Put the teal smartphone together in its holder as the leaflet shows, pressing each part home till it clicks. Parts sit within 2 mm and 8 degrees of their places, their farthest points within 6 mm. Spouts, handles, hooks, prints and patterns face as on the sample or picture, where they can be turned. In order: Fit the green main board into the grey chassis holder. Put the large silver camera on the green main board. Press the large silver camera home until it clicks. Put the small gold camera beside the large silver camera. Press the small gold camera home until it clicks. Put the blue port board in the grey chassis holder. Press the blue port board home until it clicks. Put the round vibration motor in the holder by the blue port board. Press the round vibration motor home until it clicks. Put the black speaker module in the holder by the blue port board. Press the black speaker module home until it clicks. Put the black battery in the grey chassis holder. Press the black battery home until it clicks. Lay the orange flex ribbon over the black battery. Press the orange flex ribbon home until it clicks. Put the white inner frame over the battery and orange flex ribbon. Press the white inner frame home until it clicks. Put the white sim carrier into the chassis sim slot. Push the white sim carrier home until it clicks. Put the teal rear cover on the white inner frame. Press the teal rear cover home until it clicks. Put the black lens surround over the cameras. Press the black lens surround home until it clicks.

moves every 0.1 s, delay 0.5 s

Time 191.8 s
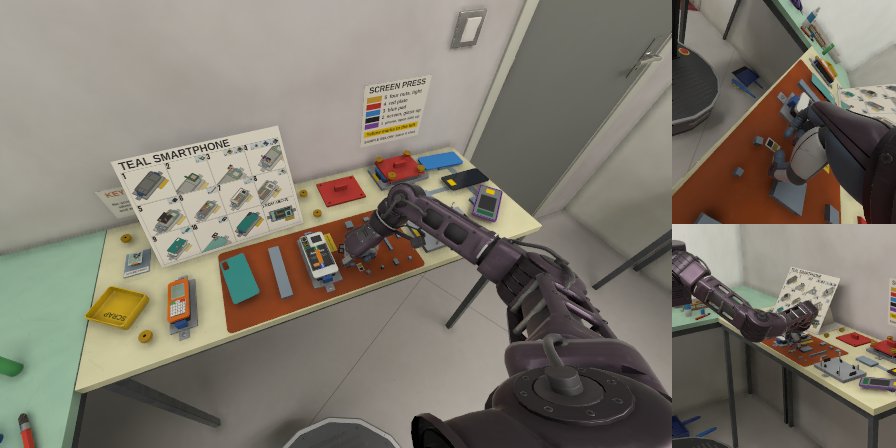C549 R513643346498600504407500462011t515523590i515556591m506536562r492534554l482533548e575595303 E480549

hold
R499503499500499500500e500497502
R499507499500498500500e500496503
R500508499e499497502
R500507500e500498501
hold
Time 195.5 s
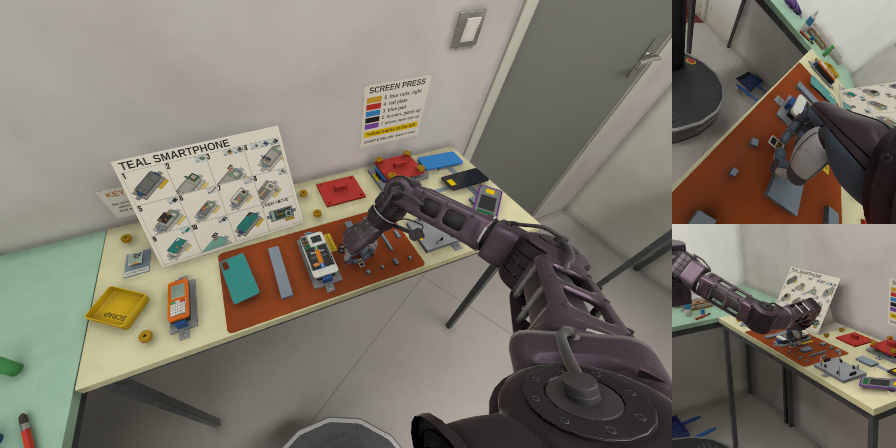C549 R513640346500600500408500462003t515526591i516547592m506537554r492534550l482533544e575587308 E480549

R500495500
hold
hold
hold
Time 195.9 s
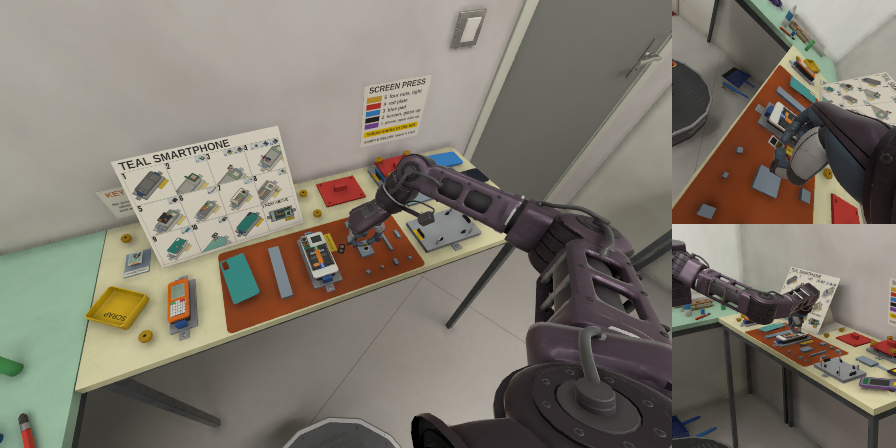C549 R515626348500600500403500476004t515526591i516547592m506537553r492534548l482534543e582578308 E480549

R499499501500503507500
R499498502500507514500
R500498502501509517500
R500498501502510516500
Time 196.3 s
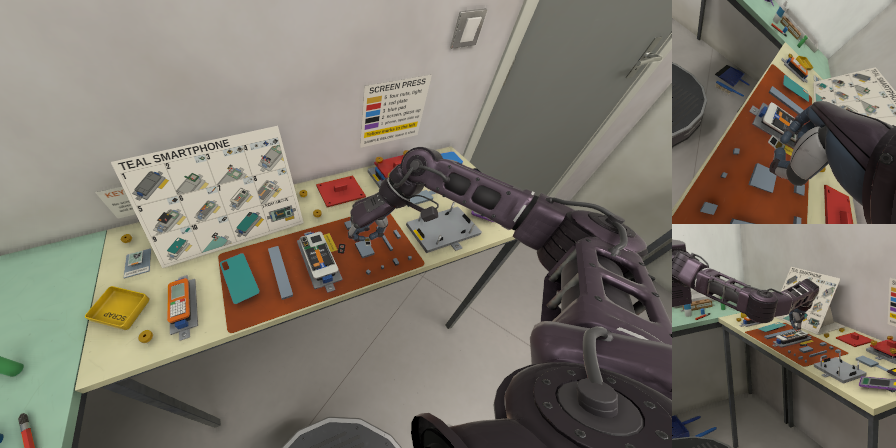C549 R516623348500600500402500480004t515526591i516547592m506537553r492534548l482534543e583577307 E480549

R500498501502511515500
R499498502502511514500
R499499502501512513500
R499499502501513512500
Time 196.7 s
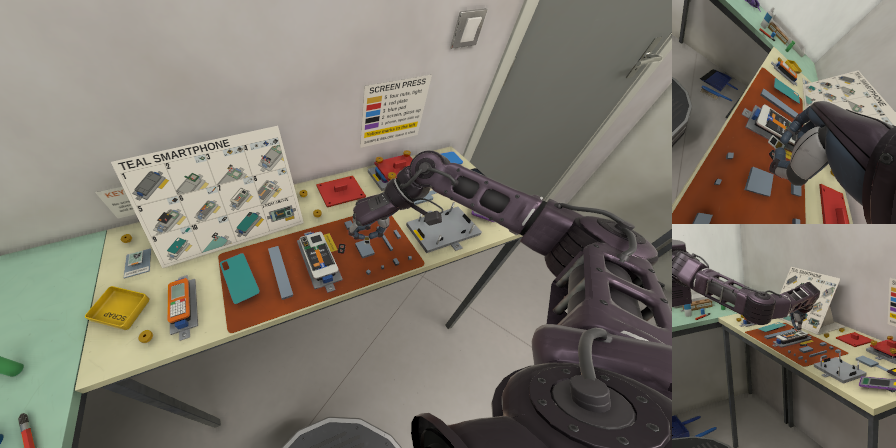C549 R515622349484599501402484488004t515526591i516547592m506537553r492534548l482534543e587578304 E480549

R499499502501514510500
R498499501501514509500
R498499501500515508500
R498500502500515507500
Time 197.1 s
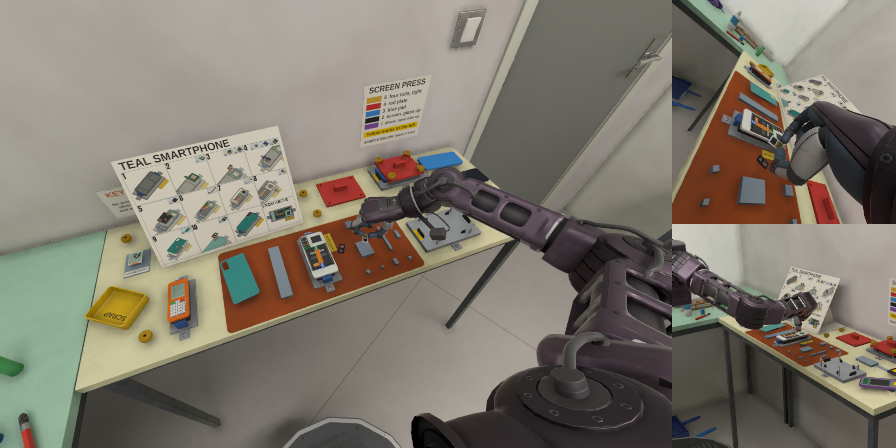C549 R515621350465593508406465504004t515526591i516547592m506537553r492534548l482534543e592579298 E480549

R497500502499515506500
R497501501498515504500t499504498i501494497r500501499l500501499
R497501501498513502500
R495500502498511501500
